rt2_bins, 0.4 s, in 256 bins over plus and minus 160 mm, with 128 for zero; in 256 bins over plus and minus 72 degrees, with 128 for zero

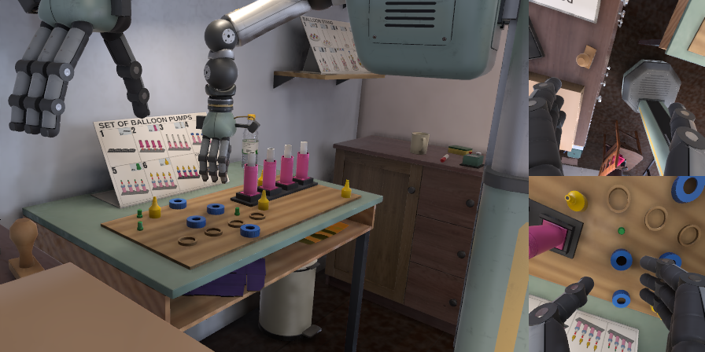R 521 -193 108, -1 0 -100, -28 96 0, 57, tips 0 -38 145, 23 36 147, 0 36 146, -23 36 146. L 333 354 323, 0 0 -100, 0 -100 0, 126, tips 0 76 145, 23 -74 147, 0 -74 147, -23 -74 147. Base. Camera -74 724 398, 44 -86 -26, -88 -47 5

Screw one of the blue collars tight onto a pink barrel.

0 130 134 89 128 128 123 137 128 128 128 128 128 128 128 128 128 128 128 128 128 128 128 128 128 128 0 128 128 128 128 128 128 128 128 128 128 128 128 128 128 128
